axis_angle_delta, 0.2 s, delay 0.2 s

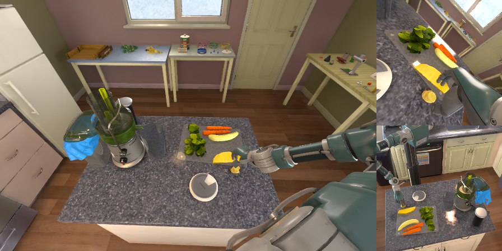R 354 -441 70, 0 0 -100, 95 -31 0, 54, tips 14 13 124, 24 81 125, 6 81 125, -10 41 66, -22 39 59. Base. Head -28 45. Camera 123 -45 725, 62 -33 -71, -47 -88 0

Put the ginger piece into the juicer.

position: -0.2 0.0 -0.3; rotation: 0.66 -0.06 -0.75 0.5; gripper: 5.4; thumb: 0.0 0.0 0.0; index: 0.0 0.0 0.0; middle: 0.0 0.0 0.0; little: 0.0 0.0 0.0
base: 0.0 0.0 0.0
